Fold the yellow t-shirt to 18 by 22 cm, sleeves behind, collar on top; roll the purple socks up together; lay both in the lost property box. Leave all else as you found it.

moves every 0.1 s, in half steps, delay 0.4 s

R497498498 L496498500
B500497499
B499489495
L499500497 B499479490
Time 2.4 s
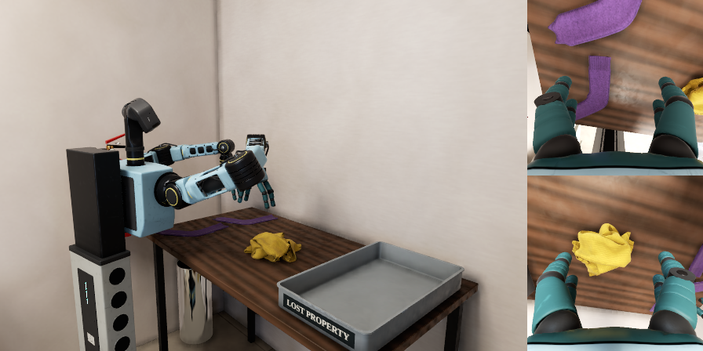C511 R493589580499600500421500562111t519434631i519566631m481566631r481434631e486546505 L458600653500600500579500439112t519566631i519434631m481434631r481566631e383557664

R503502495 B498468485
B497459481
B497452478
B497447475
B496443473
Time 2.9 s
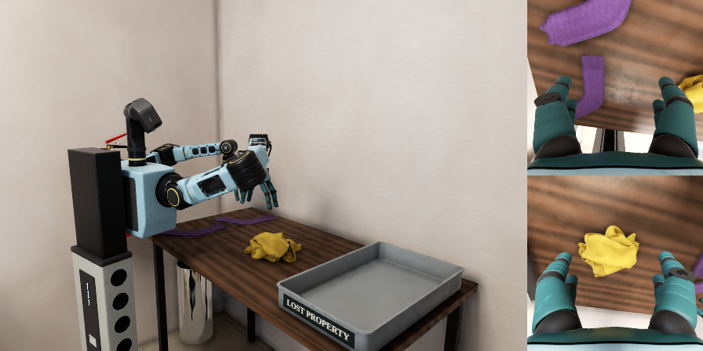C511 R497589574500600500422500563111t519434631i519566631m481566631r481434631e488546500 L463600648500600500578500437112t519566631i519434631m481434631r481566631e387557661

B495441472
B495442473
B496445474
B497449477
B497456480
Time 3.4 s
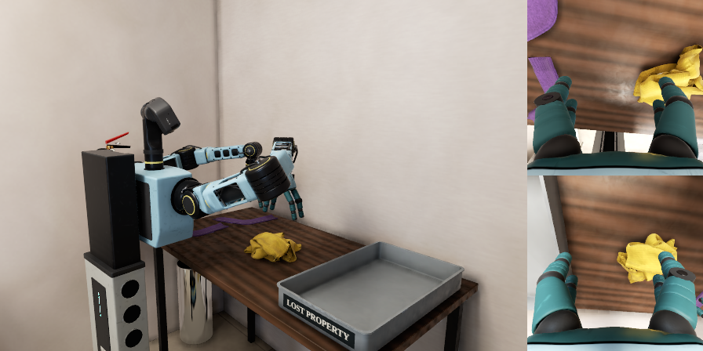C511 R519589544499600500428500570111t519434631i519566631m481566631r481434631e502546473 L492600621500600500572500430112t519566631i519434631m481434631r481566631e415557642

B498464483
B498474487
B499484493
hold
hold
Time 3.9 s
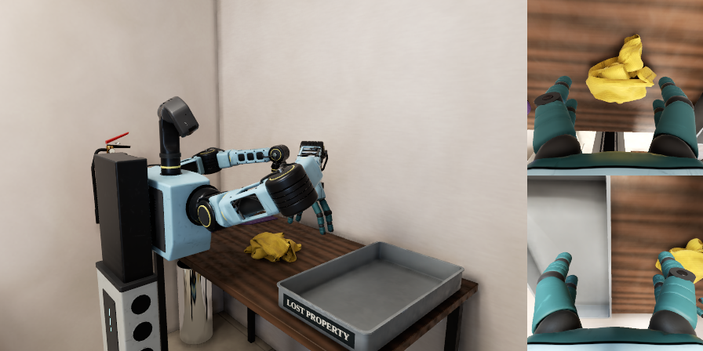C511 R537589512499600500435499576111t519434631i519566631m481566631r481434631e514545442 L517600591500600500565501424112t519566631i519434631m481434631r481566631e443557619

hold
hold
hold
hold
hold
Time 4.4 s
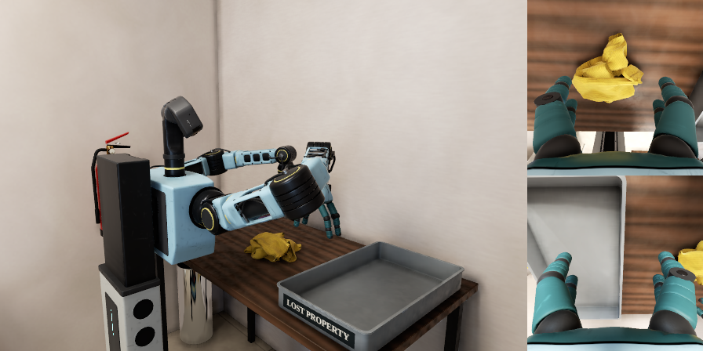C511 R539589506499600500436500577111t519434631i519566631m481566631r481434631e516545434 L521600585500600500564500423112t519566631i519434631m481434631r481566631e450557612

hold
R488500516t500508500i500492500m500492500r500508500 L487498511500492500500
R480504532t500512500i500488500m500488500r500512500 L477496519500484500500
R468508556t500511500 L464494535500474500500
R459510573t500511499i500489499m500489499r500511499 L456492546500466500500
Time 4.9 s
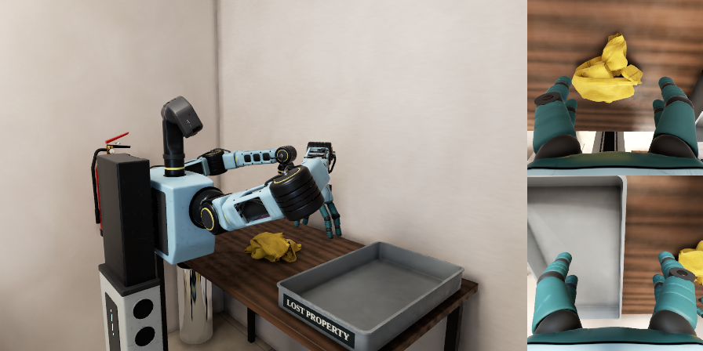C511 R540589506499600500436499577111t519434631i519566631m481566631r481434631e516546434 L521600585500600500564500423112t519566631i519434631m481434631r481566631e450557612

R453514584t500511500i500489500m500489500r500511500 L447490553500460500500
R452516585t500511500i500489500m500489500r500511500 L446490555500456500500
R453520584t500512500i500488500m500488500r500512500 L444490554500454500500
R455520580t500510500i500489500m500489500r500511500 L447492553500454500500
R458522575503498499500t500504500i500494500m500494500r500506500e519476573 L448492551499454502500
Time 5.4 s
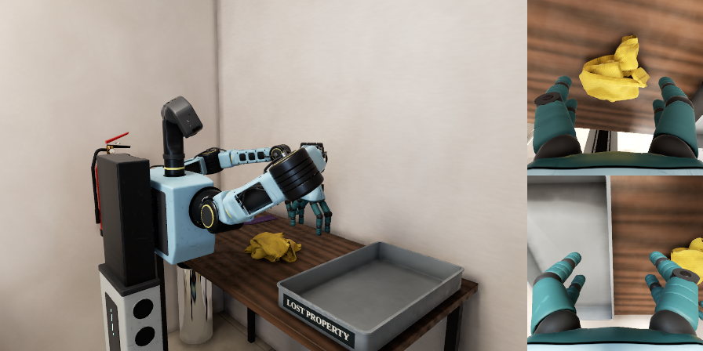C511 R534591515500600499436501577087t519449631i519552631m481552631r481448631e517537440 L515599591500600500576500435112t519566631i519434631m481434631r481566631e445557617

R461522570t500515498i500477497m500477497r500523497e529496567 L446494550499456502500
R464524564t500504500i500495500m500495500r500505500e533508563 L447496548499456502500
R466526559t500514498i500479496m500479496r500521496e531512559 L450496548499456502500
R470526552t500494501i500507501m500507501r500493501e528514555 L452498544496456500500
R472528549e528518552 L452498544491456500500
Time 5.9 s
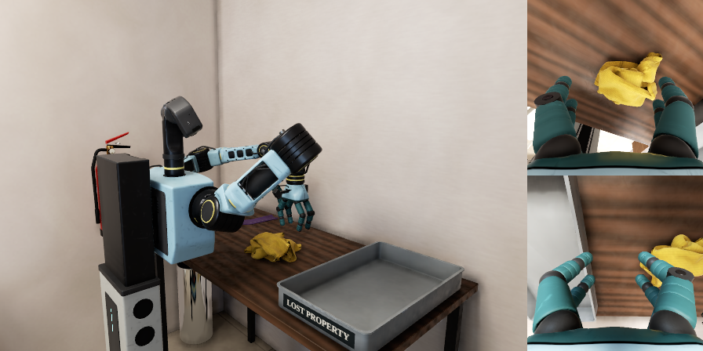C511 R525595533500600499436501577059t519463631i519538631m481538631r481462631e518525457 L504598603501600500594499465112t519566631i519434631m481434631r481566631e433556627

R474528545e527522550 L452498544486458497500
R475530543e527526550 L453500542483458497500
R479532541i500503500m500503500r500497500e526528547 L453500542481458496500
R478536538e526530547 L454500541481458496500
R480538535e523532545 L453498538482460495500
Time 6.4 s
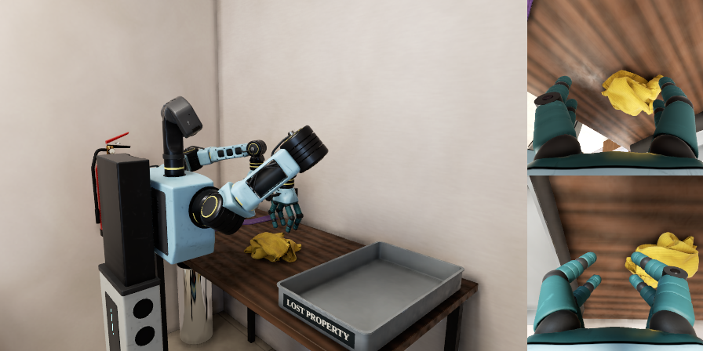C511 R518601545500600499436501577048t519466631i519531631m481531631r481469631e524527470 L493597613502600497600498498112t519566631i519434631m481434631r481566631e421557634

R481538533e517526544 L454498536482460495500
R483540530e514526540 L455500534482460495500
R484540528e520536537 L457500535481460496500
R487544523e526552531 L458500534481460496500
R490544517e527558525 L460498530481460496500
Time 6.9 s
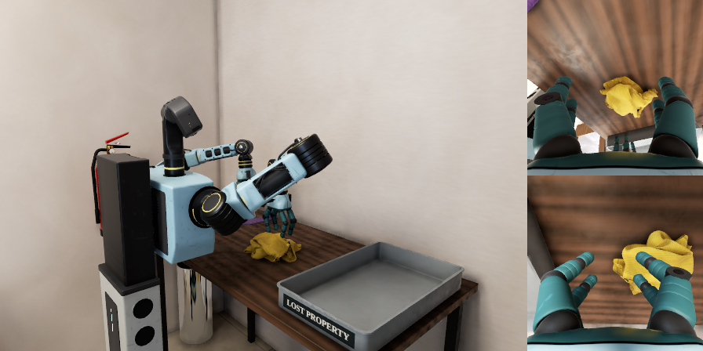C511 R514609554500600499436501577054t519464631i519535631m481535631r481465631e529533481 L483597622509598485595496530112t519566631i519434631m481434631r481566631e405560638

R494538510e522554517 L467498522486468497500
R496526507e515536511 L475498516490476497500
R499514502
L495500502497494501500
hold
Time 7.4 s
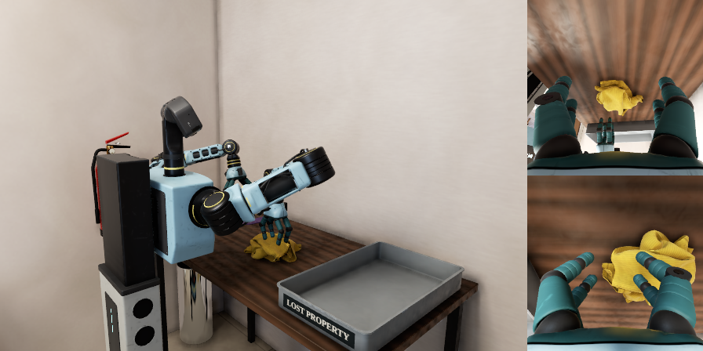C511 R511618559500600499436501577055t519464631i519535631m481535631r481465631e534541490 L474597629519595475582498558112t519566631i519434631m481434631r481566631e390564639

hold
hold
hold
hold
L499498497
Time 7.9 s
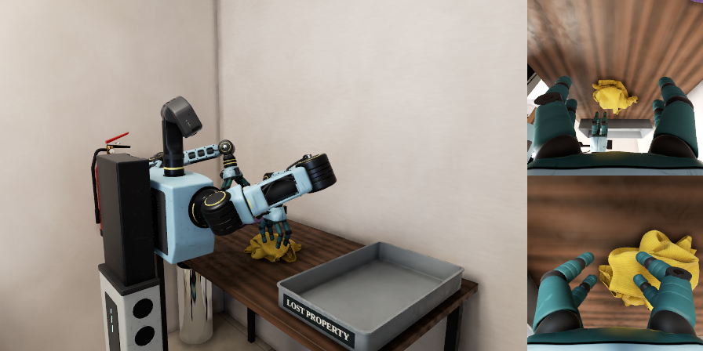C511 R511621560500600499436501577055t519464631i519535631m481535631r481465631e535546491 L472597631522594474577500564112t519566631i519434631m481434631r481566631e386565638

R498498495 L500496496
hold
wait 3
R500484496
R500466491
R502440488502500501500
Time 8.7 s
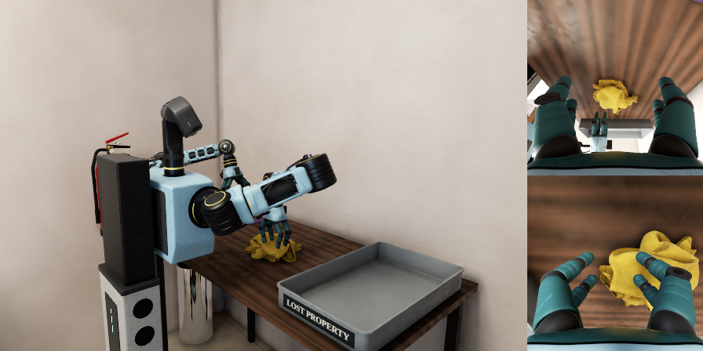C511 R511621560500600500436501577055t519464631i519535631m481535631r481465631e535546491 L472597630522594474577500564112t519566631i519434631m481434631r481566631e386564638

R503422483
R504412481
R504412481e492480473
R503426486
R501446489
R502470492
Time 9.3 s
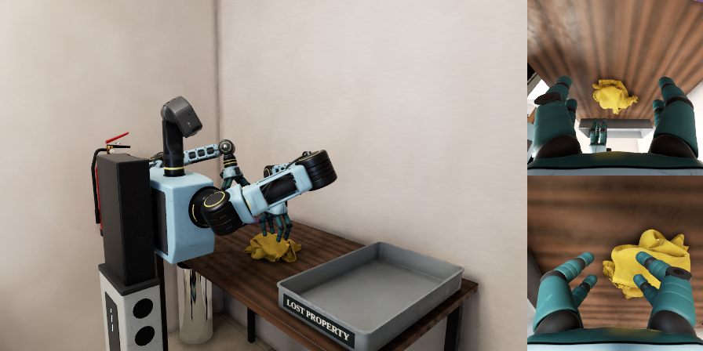C511 R511612558500600500436500577055t519464631i519535631m481535631r481465631e535542487 L472597630522594474577500564112t519566631i519434631m481434631r481566631e386564638

R500486496
hold
hold
hold
hold
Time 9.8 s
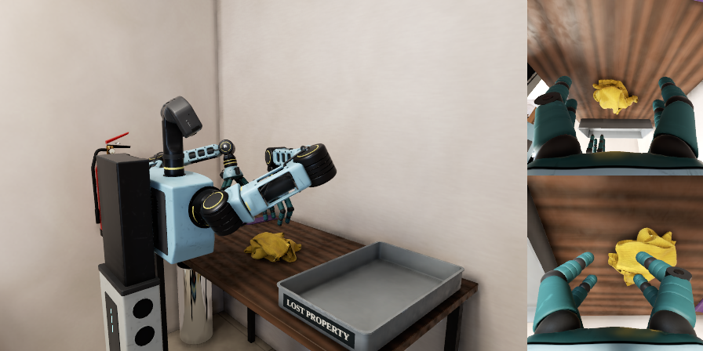C511 R512598556500600501436499577055t519464631i519535631m481535631r481465631e533539482 L472597630522594474577500564112t519566631i519434631m481434631r481566631e386564638

R507496492501502498500
R518492485
R530486476500506496500e493488471
R543478465500508496500e489482459
R556470454501512494500e483478444
R565464442503514495500e479482431
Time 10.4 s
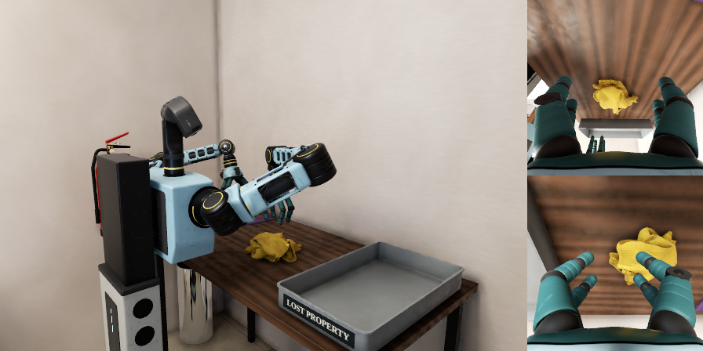C511 R513597555500600500436500577055t519464631i519535631m481535631r481465631e533538482 L472597630522594474577500564112t519566631i519434631m481434631r481566631e386564638

R568458428505516496500e475486419
R570454418506516497500e470492407
R565454410512516500500e465502400
R556456405516514504500e462516396
R543460405520510509500e462534393
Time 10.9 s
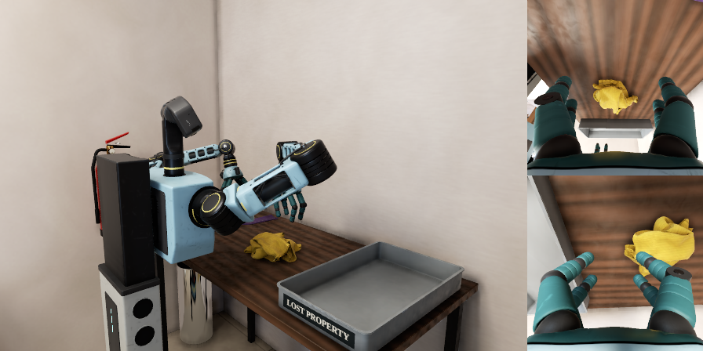C511 R524592547503600502442500582055t519464631i519535631m481535631r481465631e531535471 L472597630522594474577500564112t519566631i519434631m481434631r481566631e386564638

R529468408524504514500e463552399
R516478419529498519500e469570409 L498500499
R502488436534490521500e475586422
R490498457537486523500e486600439
R484508479539484524500e498608462
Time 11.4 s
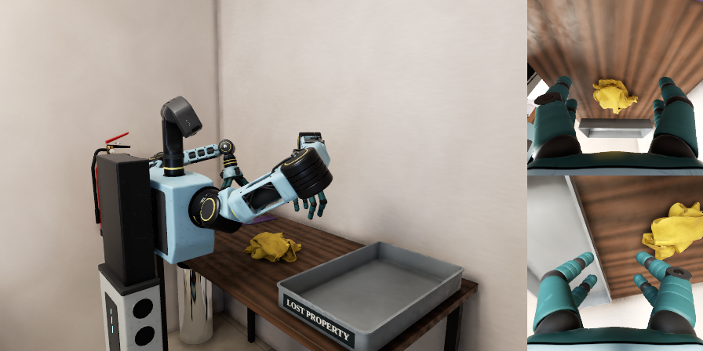C511 R537582528500599514451488586055t519464631i519535631m481535631r481465631e524538448 L472597630522594474577500564112t519566631i519434631m481434631r481566631e386564638

R485520503535488527500
R485530526527494529500e527608513 Le503500499
R485538551517498530500e539598536
R477542572508498530500e550584563
R465540590500494525500e558568584
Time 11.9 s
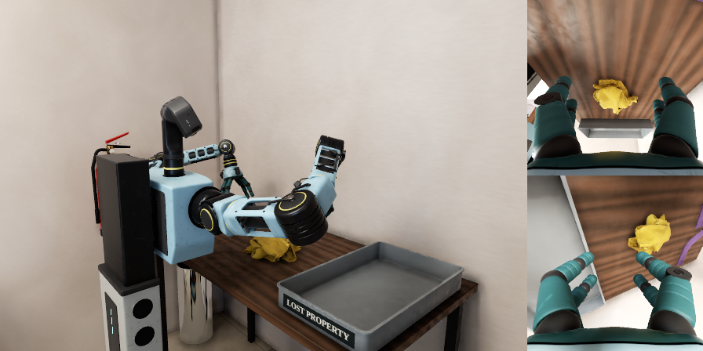C511 R537581518482590540450457575055t519464631i519535631m481535631r481465631e519558431 L472597630522594474577500564112t519566631i519434631m481434631r481566631e386565638

R452534601490488517500e564546603
R438528605484484507500e560524612
R431522601479482497500e555496614
R429520593476484489500e546476613
R431520581474486481500e537456613
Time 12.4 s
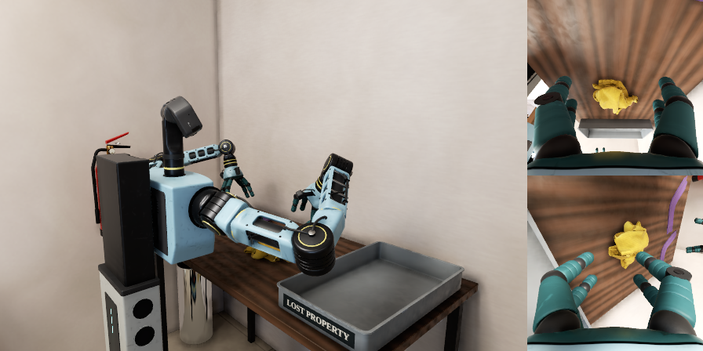C511 R532589531461580546459440569055t519464631i519535631m481535631r481465631e528580440 L472597630522594474577500564112t519566631i519434631m481434631r481566631e386565638

R439522567472488473500e528444601
R452522553472490468500e517434595 Le498494499
R463520541474494465500e508434583
R474518529477496464500e501434572
R484518521479498465500e495436562
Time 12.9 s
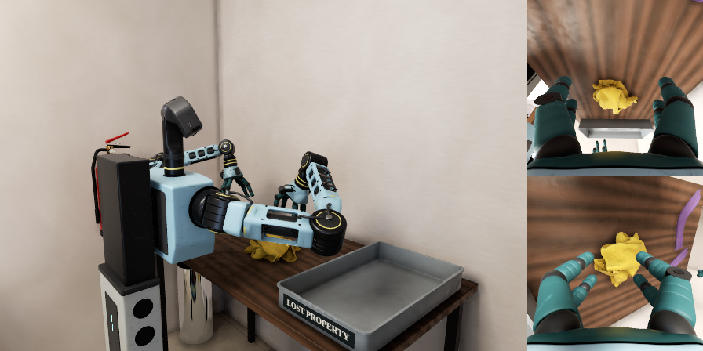C511 R517595552461588526447456572055t519464631i519535631m481535631r481465631e539579465 L472597630522594474577500564112t519566631i519434631m481434631r481566631e386565638

R495514513482500467500e492440546
R500510509486502472500e490448538
R502506504490502476500e490462529
R502504501493502484500
R503502499496500491500
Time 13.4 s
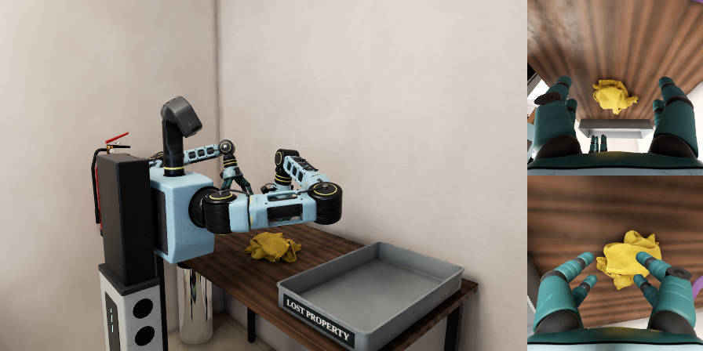C511 R511600559486599506436486575055t519464631i519536631m481536631r481465631e541565483 L472597630522594474577500564112t519566631i519434631m481434631r481566631e386564638

hold
L499498497
hold
hold
R497514498
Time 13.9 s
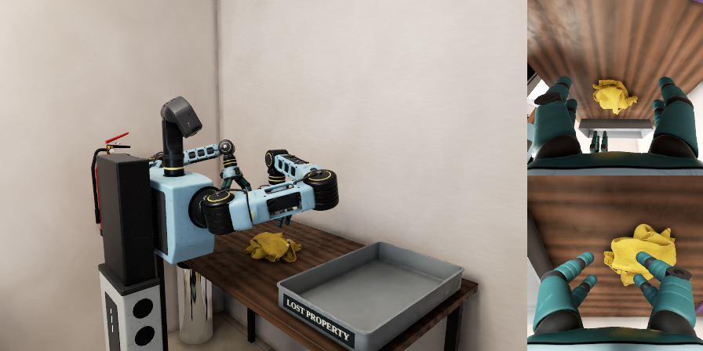C511 R512601560500600500436500577055t519464631i519536631m481536631r481465631e539557490 L472597630522594474577500564112t519566631i519434631m481434631r481566631e386564638

R497532498e502506497
R497558498
R498576499
R496586500
R496590500
R494590499503500499500
R494588499
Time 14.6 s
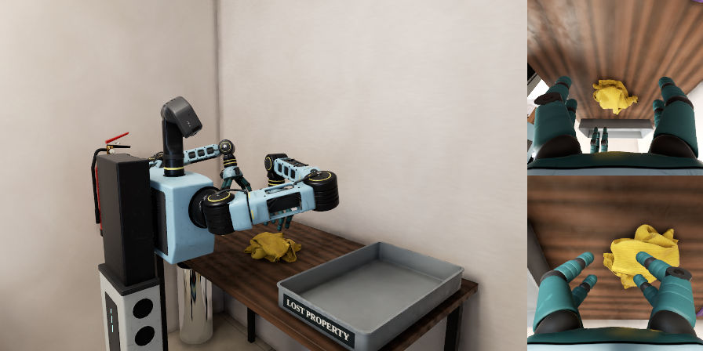C511 R511606561500600500436500576055t519464631i519535631m481536631r481465631e539558490 L472597630522594474577500564112t519566631i519434631m481434631r481566631e386564638

R495572497
R497552498
R498528499
hold
hold
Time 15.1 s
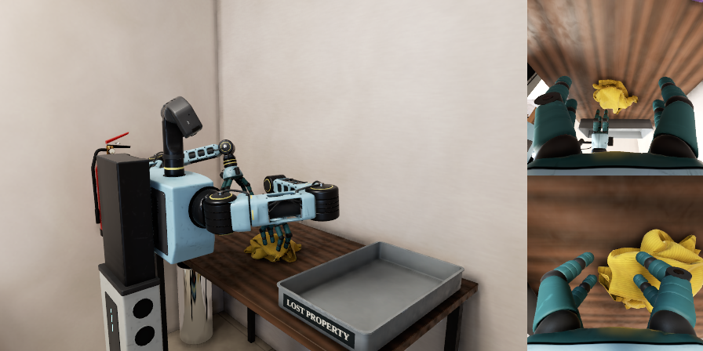C511 R511626561500600500436500577055t519464631i519535631m481536631r481465631e540567490 L472597630522594474577500564112t519566631i519434631m481434631r481566631e386564638

hold
hold
R499500497
R499504497
R499508497
R499510497e500498500
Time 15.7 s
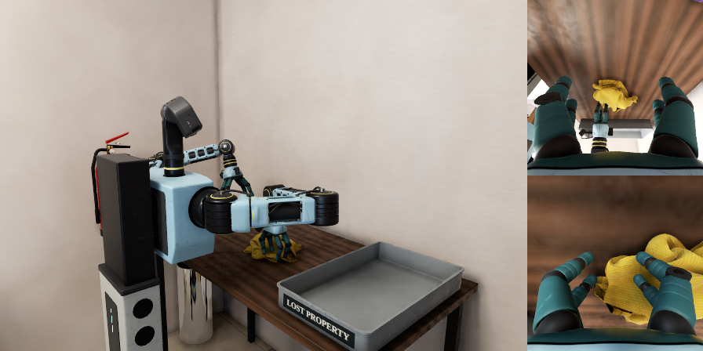C511 R510633561500600501436500577055t519464631i519535631m481535631r481465631e540570491 L472597630522594474577500564112t519566631i519434631m481434631r481566631e386564638

R499512497
R501512498
R499512497m500500499
R499512497
R499514497
R501514498m500501500
